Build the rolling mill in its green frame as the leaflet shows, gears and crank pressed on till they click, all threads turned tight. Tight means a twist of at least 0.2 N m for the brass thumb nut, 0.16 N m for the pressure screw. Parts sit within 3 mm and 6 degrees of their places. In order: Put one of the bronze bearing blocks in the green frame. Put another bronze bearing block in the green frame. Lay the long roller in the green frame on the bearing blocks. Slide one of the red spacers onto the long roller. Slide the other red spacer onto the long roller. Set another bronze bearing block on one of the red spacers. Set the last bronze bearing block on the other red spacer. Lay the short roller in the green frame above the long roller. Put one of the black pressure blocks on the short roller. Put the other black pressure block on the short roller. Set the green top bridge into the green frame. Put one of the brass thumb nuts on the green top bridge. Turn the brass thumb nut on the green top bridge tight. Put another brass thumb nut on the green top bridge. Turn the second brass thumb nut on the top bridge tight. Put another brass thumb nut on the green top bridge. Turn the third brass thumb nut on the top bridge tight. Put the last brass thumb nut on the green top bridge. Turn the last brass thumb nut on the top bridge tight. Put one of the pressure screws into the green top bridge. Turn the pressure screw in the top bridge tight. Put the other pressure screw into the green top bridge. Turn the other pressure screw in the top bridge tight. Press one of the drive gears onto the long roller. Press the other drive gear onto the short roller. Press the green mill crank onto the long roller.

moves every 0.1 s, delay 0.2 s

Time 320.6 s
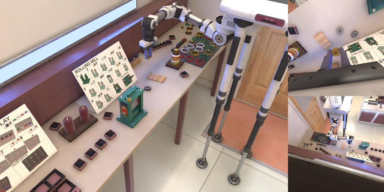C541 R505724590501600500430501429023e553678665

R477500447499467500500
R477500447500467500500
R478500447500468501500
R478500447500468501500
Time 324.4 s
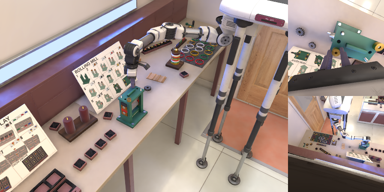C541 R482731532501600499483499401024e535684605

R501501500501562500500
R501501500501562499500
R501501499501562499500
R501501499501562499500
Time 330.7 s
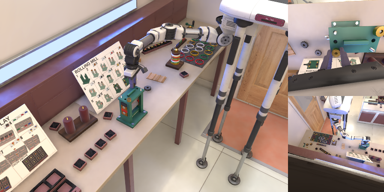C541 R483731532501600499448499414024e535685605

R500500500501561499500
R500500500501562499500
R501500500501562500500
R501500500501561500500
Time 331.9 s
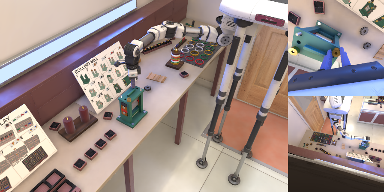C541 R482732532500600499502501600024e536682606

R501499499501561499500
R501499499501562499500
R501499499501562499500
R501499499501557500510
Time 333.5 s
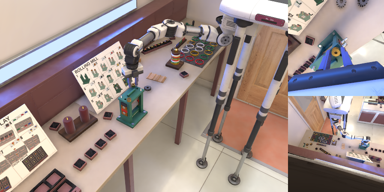C541 R483731532501600499585500553030e536680605

R500500500500438501500
R500500500499438500500
R500500500499439500500
R500500500499439500500
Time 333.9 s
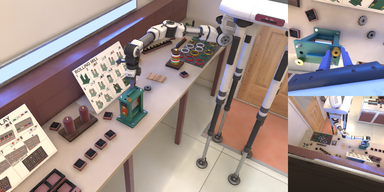C541 R483731532501600499513501599030e536681605

R500500500499439500500
R500500500499438500500
R500500500499438501500
R500500500499439501500
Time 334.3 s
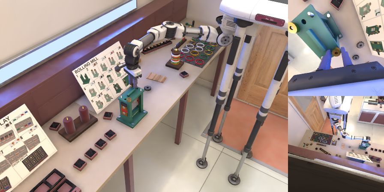C541 R483731532501600499433502574030e536682605

R500500500499439500500
R500500500499439500500
R500500500499439500500
R500500500499439501500
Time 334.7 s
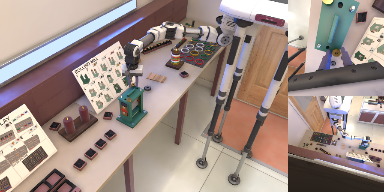C541 R483731532501600499400501507030e535683605

R500500500499438501500
R500500500500438500500
R500500500500439500500
R500501500499439500500
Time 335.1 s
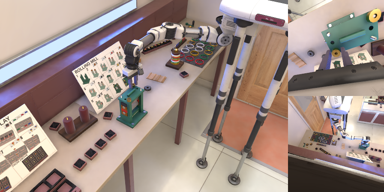C541 R483731532501600499439499421030e535684606

R500501501499439500500
R500500500499442500491
R500500499500463500500
R500500500500485500500
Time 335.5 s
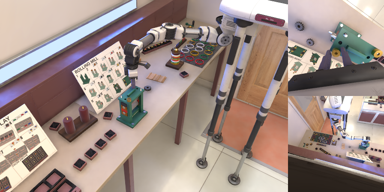C541 R483732532501600499520499402030e535685606

hold
R500500500500504500500
R500500500500525500496
R500500499501547500500
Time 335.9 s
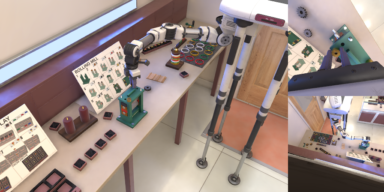C541 R483731532501600499542499409024e535685605

R500500500501559500500e500502500
R500500500501561500500
R500500500500561500500
R500500500501561500500
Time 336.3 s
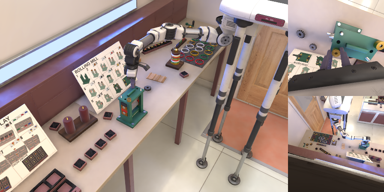C541 R483731532501600499478499402024e535685605

R500500500501561500500
R500500500501561500500
R500500500500562499500
R501500500501562499500
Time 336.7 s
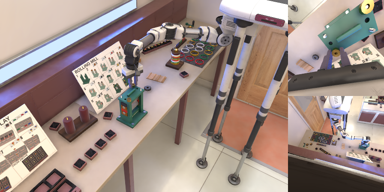C541 R483732532501600499417500444024e535684605

R501500500501561499500
R501500500501561500500
R501500500501562500500
R501500500501562499500
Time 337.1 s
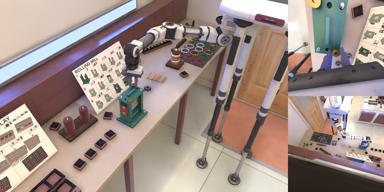C541 R483732532501600499407501538024e535683605

R501500500501561499500
R501500500501561499500
R501500500501561500500
R501500500501561500500
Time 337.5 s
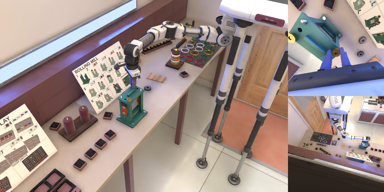C541 R482732532501600499470501595024e536682605

R501500500501561499500
R501500500501562499500
R501500500501562499500
R501500499501561500500
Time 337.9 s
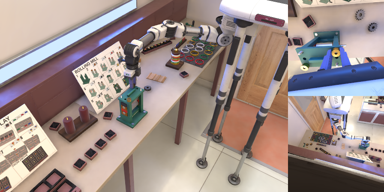C541 R483732532501600499553501585024e536681606

R501500499501561499500
R501500499501557499510
R501500500500537499506
R501499500500515500500
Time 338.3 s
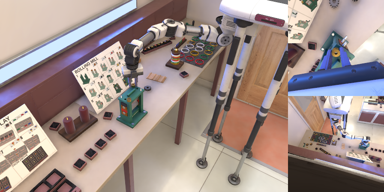C541 R483732532501600499599499514024e536679605

hold
R500500500
hold
hold
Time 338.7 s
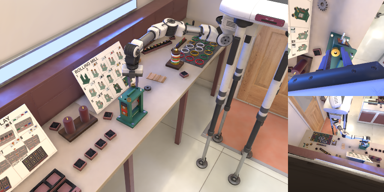C541 R483731532501600499600499491030e536678605

hold
R500500500500476500500
R500500500499452500500
R500500500499440500500
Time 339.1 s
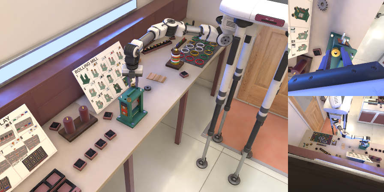C541 R483732532501600499600499491030e536678605

R500499500499439500500
R500500500499438501500
R500500500499438501500
R500500500499439500500
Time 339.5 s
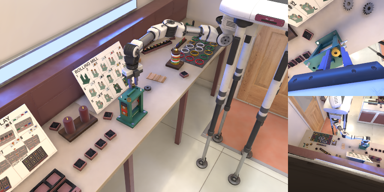C541 R483732532501600499571500570030e536680605

R500500500500439500500
R500501500499439501500
R500500500499438501500
R500500500499439500500
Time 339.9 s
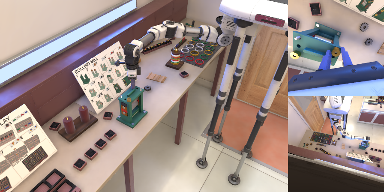C541 R483732532501600499503501600030e536681605

R500500499499439500500
R500500500499439500500
R500500500499438501500
R500500500499438501500
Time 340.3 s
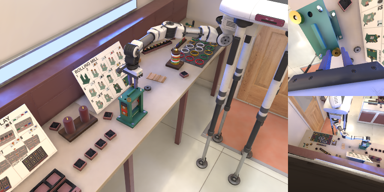C541 R483732532501600499419502558030e536682605

R500500500500439500500
R500500500500439500500
R500500500499439500500
R500500500499439500500
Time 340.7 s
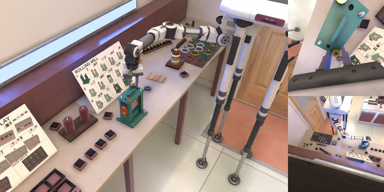C541 R483732532501600499403501475030e535683606

R500500500499438500500
R500500500499438501500
R499500500499439501500
R500500500499439500500
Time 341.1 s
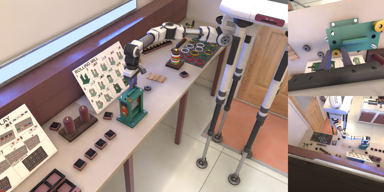C541 R483732532501600499448500415030e535684605

R500500500500443500491
R500501500500463500500
R500500500500485500500
hold
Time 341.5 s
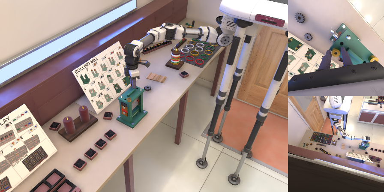C541 R483732532501600499530499404030e535685605

R500500500500504500500
R500500500500524500496e499504500
R500500500501546500500
R500500500501559500500
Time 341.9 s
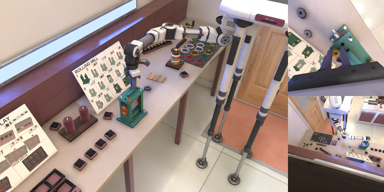C541 R483732532501600499538499407024e535685605

R500500500501561500500
R500500500501562500500
R500500500501562500500
R500500500500561500500
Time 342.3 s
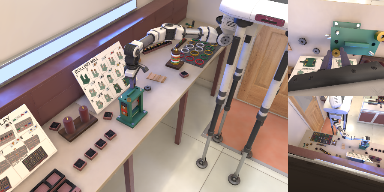C541 R483732532501600499458500409024e535685605

R501500500500561499500
R501500500501561499500
R501500500501562499500
R501500500501562500500
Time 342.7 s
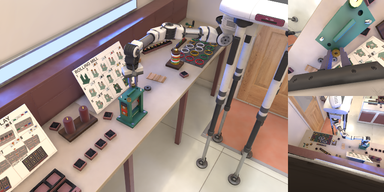C541 R483732532501600499404500474024e535684606

R501500500501561500500
R501500500501561499500
R501500500501561499500
R501500500501561499500
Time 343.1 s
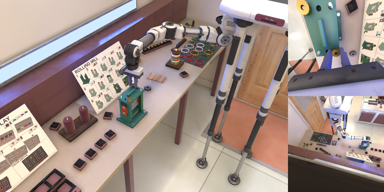C541 R483732532500600499418501557024e535683606

R501500500501562500500
R501500500501562500500
R501500500501561499500
R501500500501561499500
